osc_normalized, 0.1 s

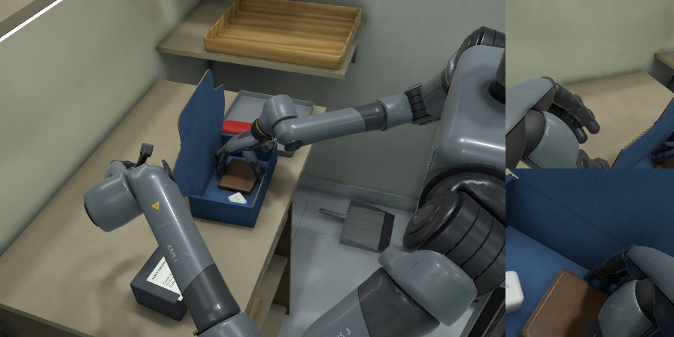R 575 -170 24, -2 12 -99, 100 8 -1, 96, tips 17 -11 122, 29 104 124, 6 107 124, -18 107 121. L 621 111 246, -16 -71 -68, -99 16 6, 28, tips 17 -24 124, 26 -69 125, 6 -69 124, -15 -70 121. Base. Camera 145 615 880, 32 -65 -68, -91 -41 -4

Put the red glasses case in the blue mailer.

[0.000, 0.000, 0.012, 0.000, 0.000, 0.000, -1.00, 0.000, 0.000, 0.000, -0.001, 0.010, -0.007, 0.000, 0.000, 0.000, 0.000, 0.000, 0.000, 0.000, 0.000, 0.000, 0.000, 0.000, 0.000, 0.42, 0.000, 0.000, 0.000, 0.000, 0.000, 0.000, 0.000, 0.000, 0.000, 0.000, 0.000, 0.000, 0.000, 0.000, 0.000]
